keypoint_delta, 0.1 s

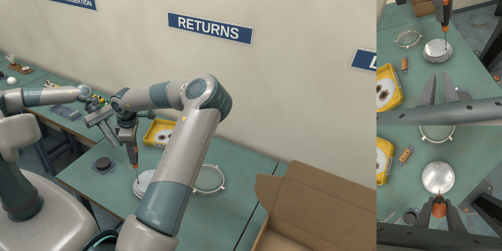R -217 764 751, -1 100 1, -1 1 -100, 32. L -323 833 904, 53 71 -47, -67 0 -75, 19. Base. Camera 968, -1 63 78, 100 1 0

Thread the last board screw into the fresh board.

R503473502496500466502500531 L500500501 B500500500
